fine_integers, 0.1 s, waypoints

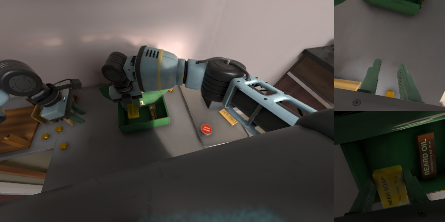R 515 50 907, 3 0 -100, -2 -100 0, 45. L 485 240 946, 5 -15 -99, -100 -2 -5, 29. Base. Head -14 56. Camera 156 -18 1355, 55 -14 -83, -25 -97 0
51506,4977,90691,-31372,287,-457,4545,48470,24037,94602,21825,-21558,2164,2942,0,0,0,-2512,9702

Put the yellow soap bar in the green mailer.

52937,4965,89289,-31432,289,-405,4165,48409,23974,94534,22006,-21404,2179,2942,-72,-24,1,-2404,9658
